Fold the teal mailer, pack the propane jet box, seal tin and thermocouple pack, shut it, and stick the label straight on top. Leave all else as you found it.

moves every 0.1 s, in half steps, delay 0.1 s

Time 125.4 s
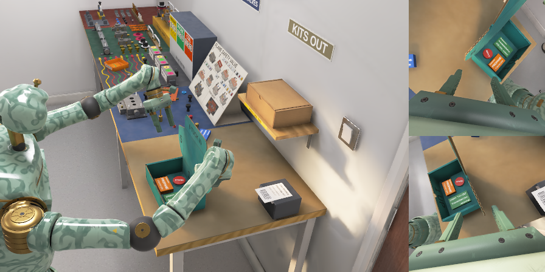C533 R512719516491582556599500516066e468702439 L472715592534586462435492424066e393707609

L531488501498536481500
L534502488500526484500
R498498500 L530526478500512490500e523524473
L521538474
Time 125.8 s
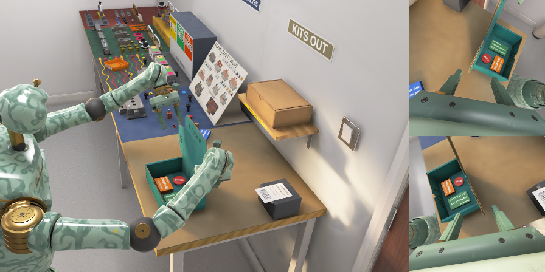C533 R512719516491582557599500516066e468702439 L478715591534582454420499439066e398706605

L511526482
L501508494500500500500
hold
hold
hold
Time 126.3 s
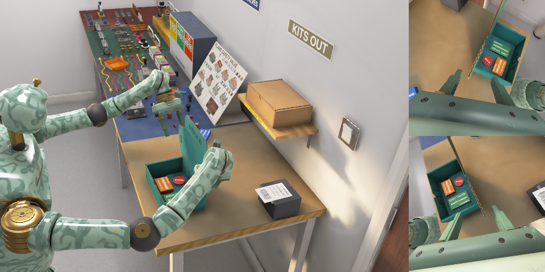C533 R512719516491582557599500516066e468702439 L480720589534582454420500440066e400710602

hold
hold
L498496500
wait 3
R500498502500500500460 L503502497500500500460
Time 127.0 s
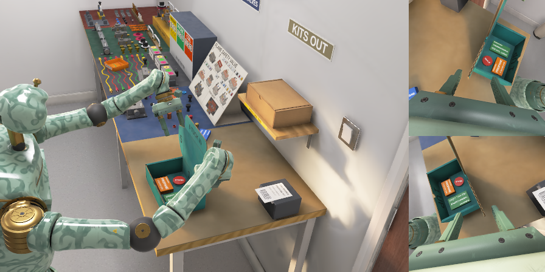C533 R512719516491582557599500516066e468702439 L480719589534582454420500440066e400710602

R500498502500500500460 L505504495500500500460
R500498502500500500460 L503502495500500500460
R498498501500502500473 L499500496500498500474
R490498500500516498500 L491498494500486498500
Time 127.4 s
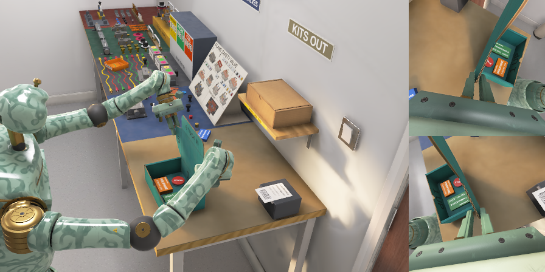C533 R512719516491582557599500515003e468702439 L481720587535582454421500439003e400711601

R484500496500530498500 L485500492502470499500
R480500497500536498500 L484500488502464499500
R480500499501536496500 L486500488500464498500
R480500499501536496500 L486500488501464496500
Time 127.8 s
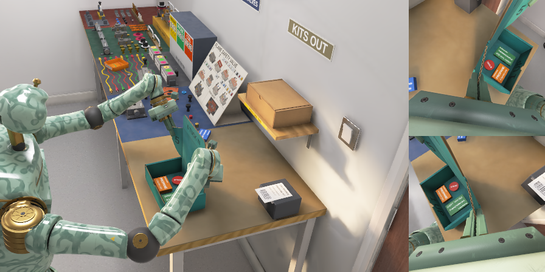C533 R509719516508581558599498490002e468704429 L479720585547581465438502421002e394717606

R479502501503536497500 L487500487501464496500
R479502501503536497500 L487502485501464496500
R479502501503534497500 L488502483501464494500e486518507
R479504503505534495500 L488504483499466494500e489518503
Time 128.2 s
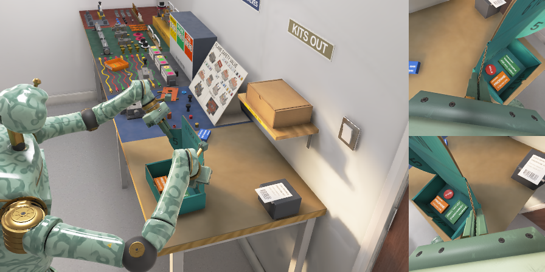C533 R505719517524579556594496466002e467705424 L476721582557579479460505409002e390720609

R478506505506534493500 L488504483500466492500e489516503
R478506505506534493500 L488506483500466492500
R478506505506532493500 L488506481500468492500
R480508505508532494500 L490508481498468489500
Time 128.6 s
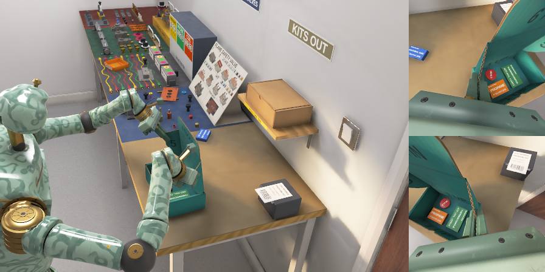C533 R500721517546573551579493439002e466705422 L473722578568573498489507401002e387725609

R480508507510532492500 L490508481498468489500
R482508508510532492500 L492508482498468489500
R482508508510532492500 L492510482497468489500
R482510508513530491500 L492512482497470485500
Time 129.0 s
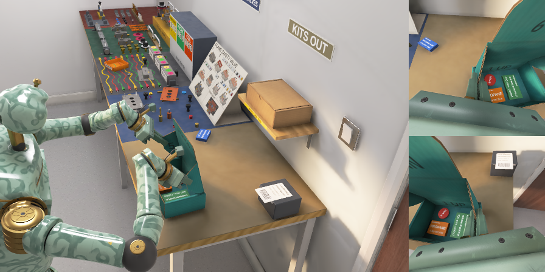C533 R496722519561566544562494422002e467705424 L472723575574566514513507401002e388726608

R482512508513528489500 L492514482498472483500
R482514508515528489500 L494516482496472481500
R482516508515526487500 L494516482496474481500
R482520506514520483500 L492520484499480477500
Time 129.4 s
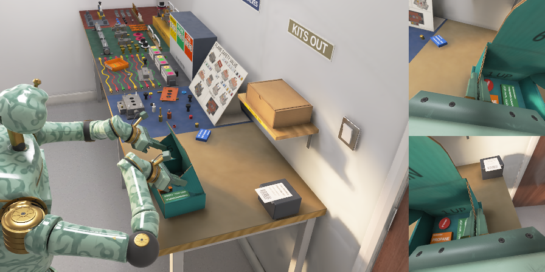C533 R492725520576554535542499409002e468707431 L470726571578554531536501407002e390731604

R483524502513512479500 L489524487504488474500
R484528498512504474500 L486530490509496473500
R486530497511500472500 L485532494513500472500
R487534495511498470500 L487536495515502471500
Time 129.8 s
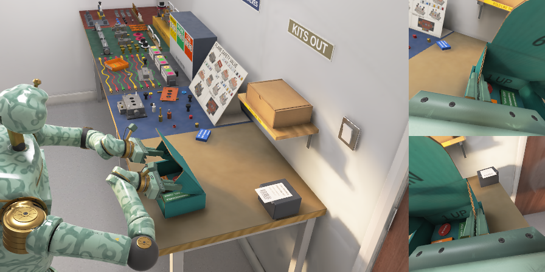C533 R489731520589531535535503407002e466718434 L467731568586530540543497410002e384740603

R489534495509498471500e492532492 L489536495515504473500
R492522498504498484500 L493526496508502485500
hold
R500504500497500503500 L500506500499502504500
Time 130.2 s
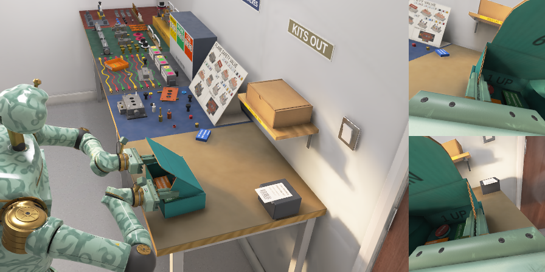C533 R487735519592514537537503407002e465722432 L466735568590514541542497409002e379742605

hold
hold
R466494488495498505540
R440480477488496505540e494518499
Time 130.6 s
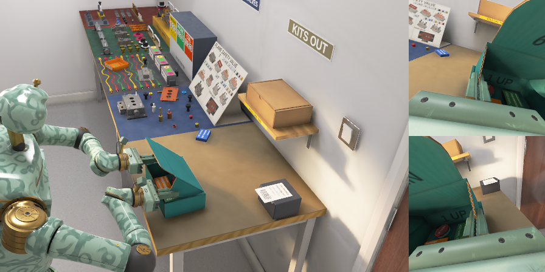C533 R485735518592515536536501407005e464724432 L466735567591515540540496409002e379742606

R458460488475492510540e505484503
R497452497459490515540e516446504
R506450499453486515535
R499450498453484515500
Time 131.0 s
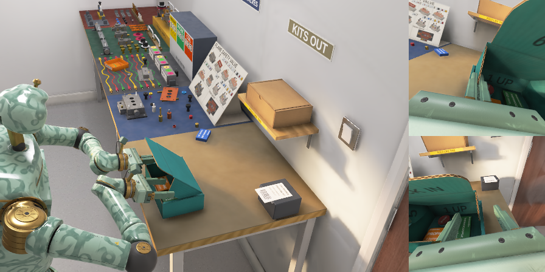C533 R480725516587533537544481412080e467716433 L466736567591515540540497409002e379742606

R493452496453482515500
R486454497453480515500 L501506502501498504500
R484456500455478516500
R480458505459478517500
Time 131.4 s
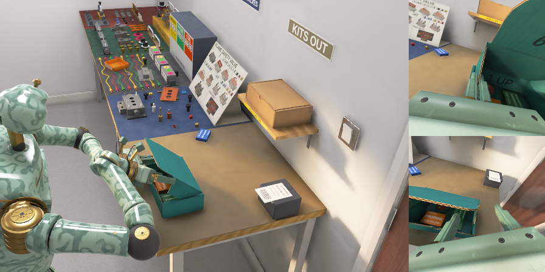C533 R478716515578552534558460429080e468704434 L466736567591514540541497409002e379742606

R481458512458476519500
R483458521460472519500
R485458529462472520500
R487460538462470520500
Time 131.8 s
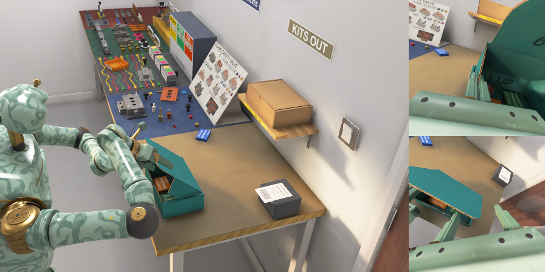C533 R474706519563572529575451456080e468690439 L466736567591514540541497409002e379742606

R490460551465468518500
R494464560469468519500
R500470570470466522500
R506476578472464522500
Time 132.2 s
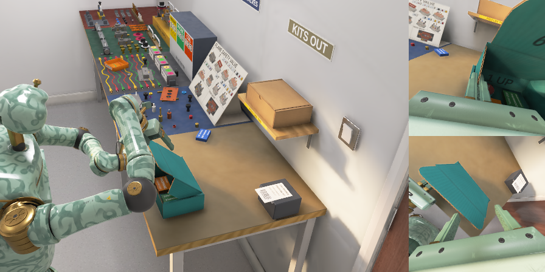C533 R472697533542589519591459494080e463679458 L466736567591514540541497409002e379742606

R510488585474462521500
R512502585474462521500
R512522577479464520500e441500607
R509538564484468515500e442504587
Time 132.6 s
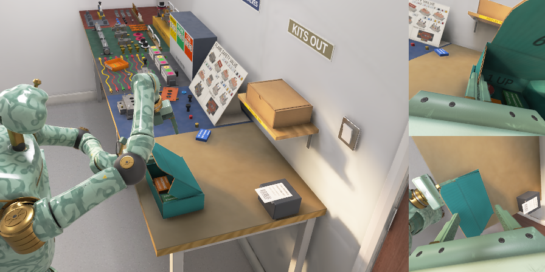C533 R473697549523597511594475524080e455677477 L466736567591514540541497409002e379742606

R496540534490478508500
R482538506495490503500
R481538493
R482538491
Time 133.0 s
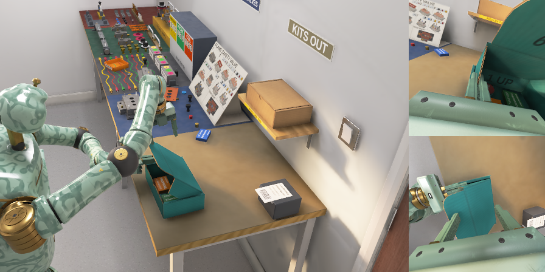C533 R471706555516599507591483539080e449681486 L466736568591514540541497409002e379742605

R483542492
R491548496
R500552500
R508552502
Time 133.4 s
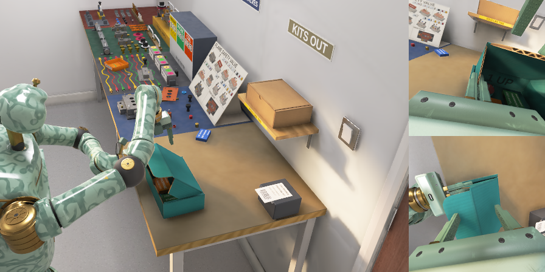C533 R468714554515599507591483539080e453685483 L465736567591514540541497409002e378742606

R517548506500500498500
R525540508 L502502500
R519526507
hold
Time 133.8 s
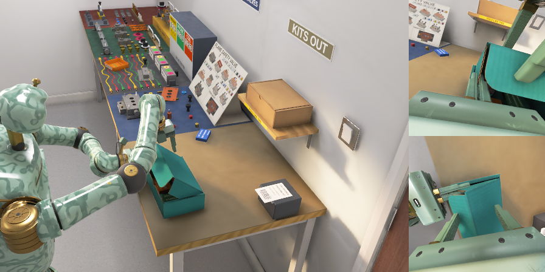C533 R471722555515599507591484539080e454692484 L466736568591514540541497409002e379742605

hold
hold
L502504500499498504518
hold
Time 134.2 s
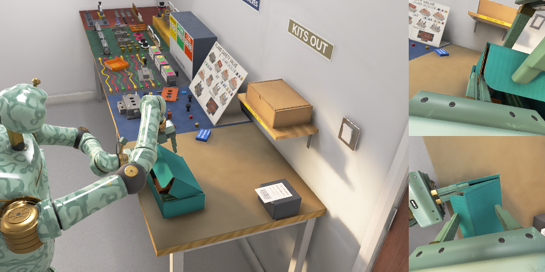C533 R471723555515599507590483539080e453693484 L466736568590514540541497409007e379742605

hold
L500498500500500502500
L481496493500502502500
L449496481500502502500
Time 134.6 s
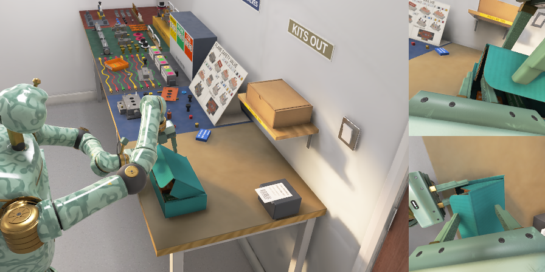C533 R472723556516599507590483539080e453693484 L466736567590516540541498409020e379742605

L446498485498508508500e478506513
L472500504498518516500
L494502517497524522500
L497500522496526524500
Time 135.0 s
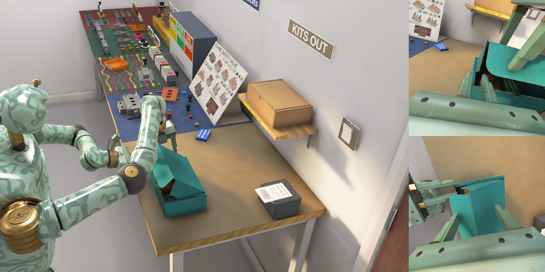C533 R472723556516599507590483539080e454693484 L457736566592524531532500405020e374741609

L501502523495524521500
L509508523495522519500
L512516519497516514500
L512528511
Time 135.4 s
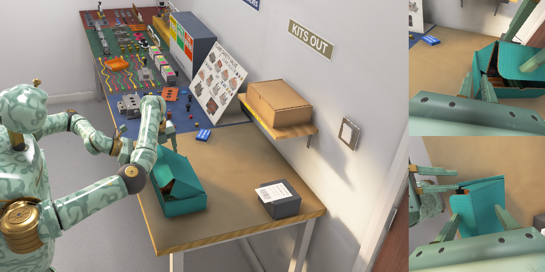C533 R472723556516599507591483539080e454693484 L458738571591539514515500401020e366729619

L507530504500502500500
L502520500
hold
hold
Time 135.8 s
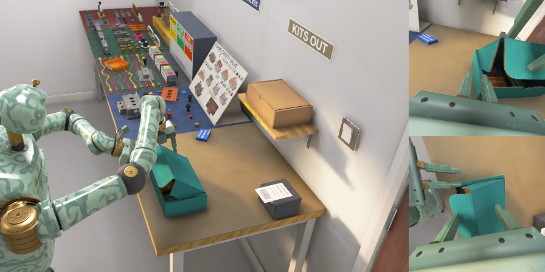C533 R471723555516598507591483539080e454693484 L459740572592538512513499401020e363729620

hold
hold
R510510502501506496500 L502522500
R517518506504510493500 Le504496499
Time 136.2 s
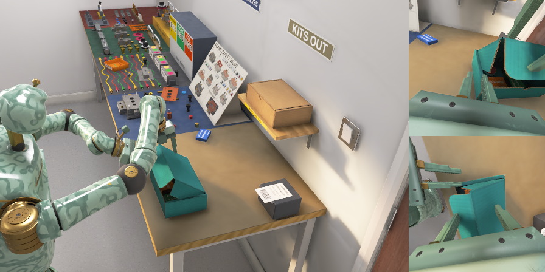C533 R472724555517598507591482537080e454693484 L460740572592538512513499401020e363729620

R520522509505506489500
R520522509505502487500
R517522508505502487500
R513522505505502489500
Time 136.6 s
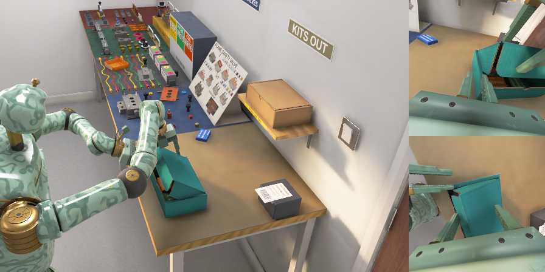C533 R475727556524597509591475534080e454696483 L460740572592537512513499401020e363728620

R503528503499500504500
R498530500494500517500
R500520500495500513500
hold
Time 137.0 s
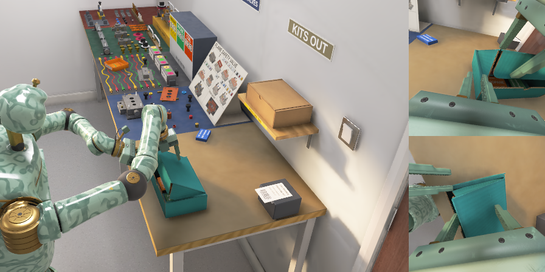C533 R475732556519598507592480534080e454699484 L460740572592537512513499401020e363728620

R504502501500500500500
hold
R504504501500500500500
R502512500498500510500
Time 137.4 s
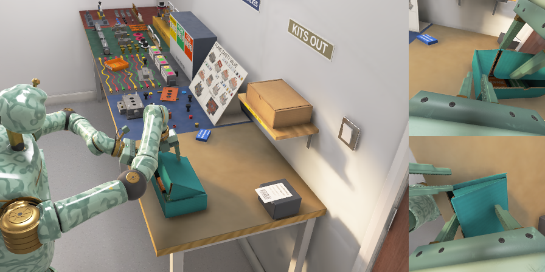C533 R475733556517598506592482534080e454699485 L460740572592537512513499401020e363728620

R498522500493500519500
R496522499494500517500
R494524499495500513500
R494522499495500513500
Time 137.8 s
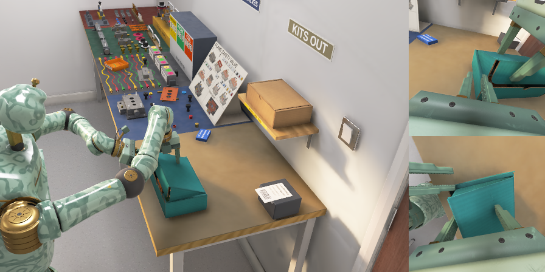C533 R473736556507600503593493535080e452699487 L459740572592537512513499401020e363728620

R492520498494500515500
R488518497494500517500
R487518495493500519500
R488520497494500515500
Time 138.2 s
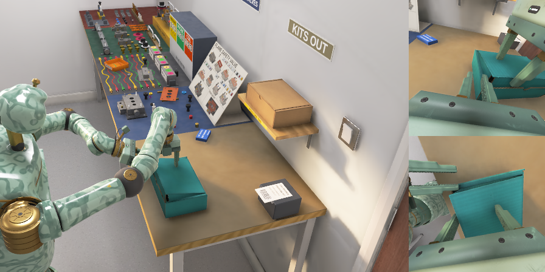C533 R471738555497600499594503535080e450700489 L460740572592537512513499401020e363728620

R494520499
R496522499
R498522500
hold
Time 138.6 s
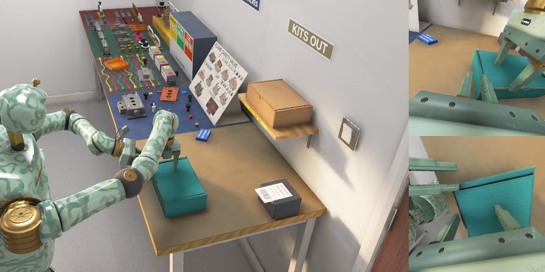C533 R471741555495600499594505535080e450702489 L460740572592537512513499401020e363728620

hold
hold
R503476497499500504460 L502494507498498516500
R515442489502500499460 L505468512495496528500
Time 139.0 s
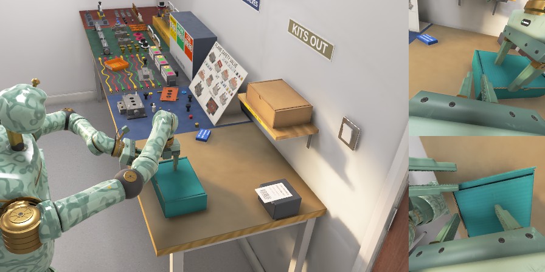C533 R471741555496600499594504535077e450702489 L459740572591539512513499401020e363728620

R546444470510498484474 L506454510493494535500
R574470450518496469500 L501462504489492545500
R592490444523496462500 L501472504488490549500
R596494451523496462500 L501476506488490551500
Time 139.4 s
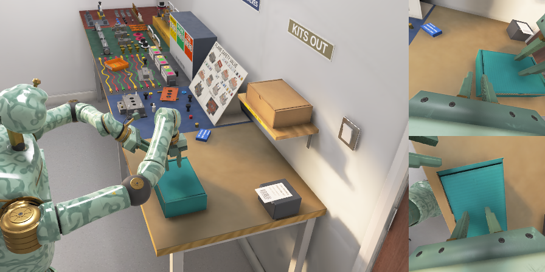C533 R486731546516598512591481536036e460702473 L461731575572568513521496402020e375714620

R599494456522496462500 L499474506490490551500
R599494458522496460500 L495474505490488549500
R600496460524494459500 L495474505490486549500
R602496461522494458500 L497472505493488546500
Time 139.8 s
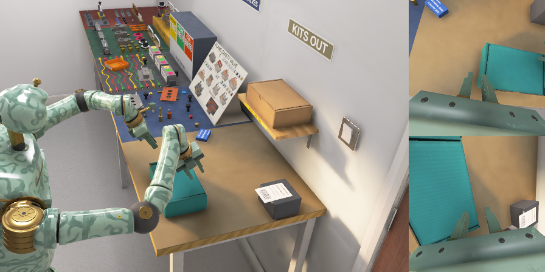C533 R506730538540588527582453533036e465709461 L461726577545588512529497404020e384702616

R602498463523494456500 L498482501495492528500
R597500464523494454500
R593504465524494452500
R591510464522496452500 L498500500
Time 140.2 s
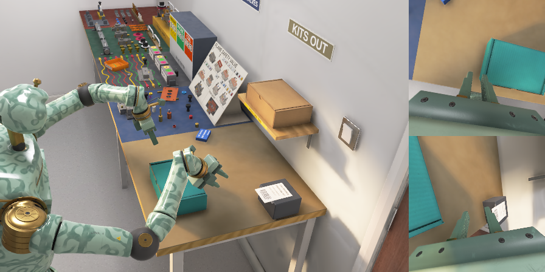C533 R531730529567560545555420524036e465721442 L460723577529595510535500406020e389693612

R585518465522496452500
R578528467521496454500
R570538467520498453500
R556544472517498457500
